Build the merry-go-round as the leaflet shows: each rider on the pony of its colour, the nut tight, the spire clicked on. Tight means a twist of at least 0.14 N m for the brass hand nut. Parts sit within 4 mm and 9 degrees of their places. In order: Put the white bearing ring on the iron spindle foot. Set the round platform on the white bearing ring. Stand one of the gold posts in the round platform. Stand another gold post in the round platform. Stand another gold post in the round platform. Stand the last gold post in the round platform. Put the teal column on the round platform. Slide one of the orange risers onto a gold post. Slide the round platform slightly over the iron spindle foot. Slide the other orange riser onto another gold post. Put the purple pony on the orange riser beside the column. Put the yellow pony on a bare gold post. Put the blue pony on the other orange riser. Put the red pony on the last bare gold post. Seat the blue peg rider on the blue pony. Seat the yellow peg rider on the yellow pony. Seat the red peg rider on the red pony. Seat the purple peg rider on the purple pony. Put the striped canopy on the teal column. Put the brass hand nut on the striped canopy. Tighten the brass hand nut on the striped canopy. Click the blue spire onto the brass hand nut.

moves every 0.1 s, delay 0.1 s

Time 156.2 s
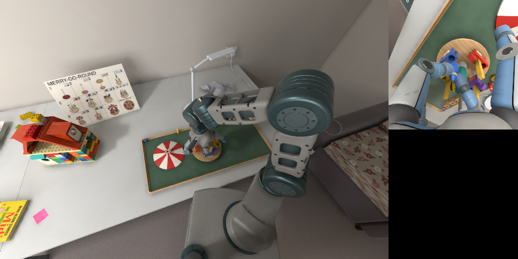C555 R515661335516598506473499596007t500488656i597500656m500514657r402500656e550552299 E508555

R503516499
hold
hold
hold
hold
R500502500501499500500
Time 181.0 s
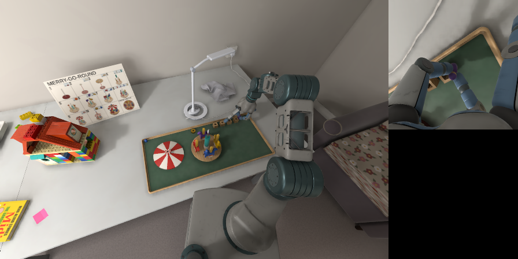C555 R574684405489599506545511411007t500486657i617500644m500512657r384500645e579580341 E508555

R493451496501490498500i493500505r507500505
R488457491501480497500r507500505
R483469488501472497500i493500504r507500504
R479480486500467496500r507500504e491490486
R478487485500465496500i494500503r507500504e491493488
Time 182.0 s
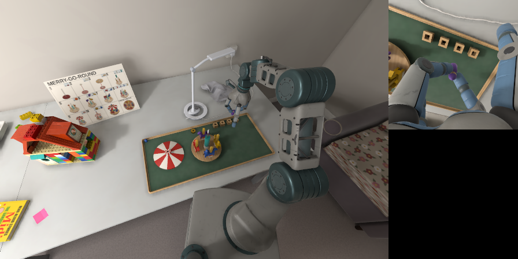C555 R555660391496600503600504500007t500486656i599500655m500512657r402500656e569564325 E508555

R477499484499463497500
R477499484499464497500
R478499485498464497500
R477499485497463498500
R477499485498464498500
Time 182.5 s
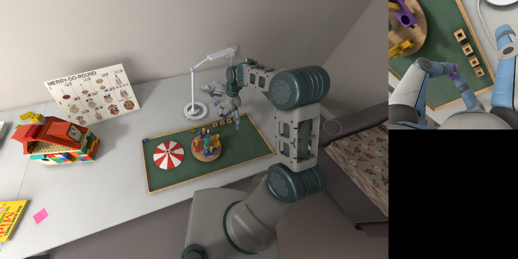C555 R542659382501600499576500565007t500486656i598500655m500512657r402500656e562562322 E508555

R477499484498464498500
R477499484497464498500
R477499485496464499500e489502497
R478499485495464499500e489504498
R478499485496464499500
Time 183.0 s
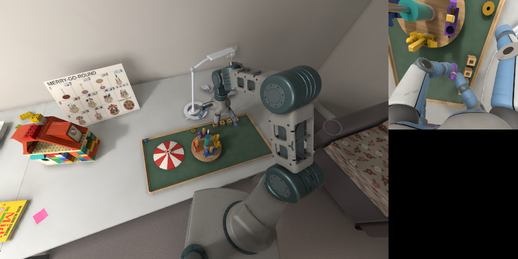C555 R531659375505600496524502597007t500486656i598500655m500512657r402500656e557561320 E508555

R477500485496464499500
R478503485495465499500
R480507486495468500500
R486515491496478500500
R493519495498489500500
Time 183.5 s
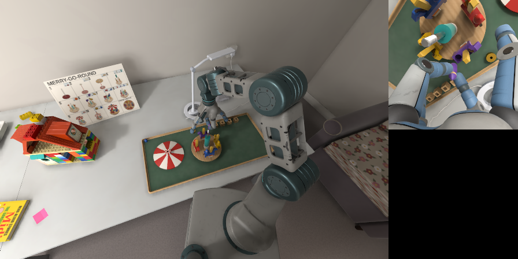C555 R520662367510599492460511591007t500486656i598500655m500512657r402500656e549562320 E508555

R498513498500496500500
hold
hold
hold
R500500500
R499502500501500501500
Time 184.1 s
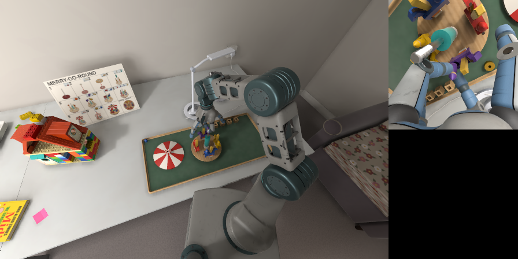C555 R519665366511599493456511589007t500486656i598500655m500512657r402500656e547563320 E508555

R499503501502500501500
R499504501503500501500
R499504500
R499504500
R500504500501500500500
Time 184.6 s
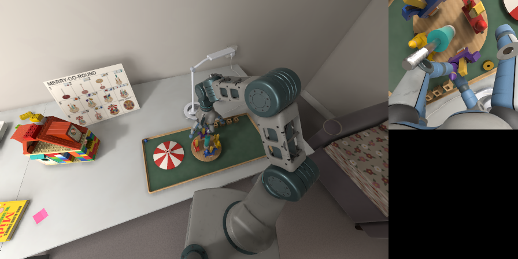C555 R518667366509599496456508590007t500486656i598500655m500512657r402500656e547563320 E508555

R500505500
R500505500
R500505500
R500504500
R500502500
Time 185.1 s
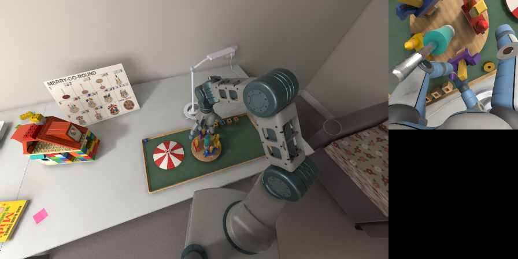C555 R518670366509600497456507590007t500486656i598500655m500512657r402500656e547564320 E508555

hold
hold
hold
Rt500503498m500494497
Rt500499500m500499500
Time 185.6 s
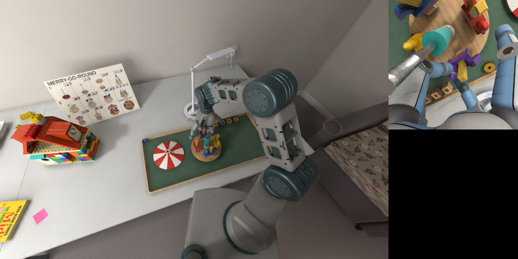C555 R518670366509600497456507590007t500486656i598500655m500512657r402500656e547564320 E508555

Rt500498500m500502500
Rt500496500m500505500
Rt500490500i507500496m500513500r493500496
Rt500489500i516500490m500513500r485500491
Rt500493501i518500489m500509501r485500491
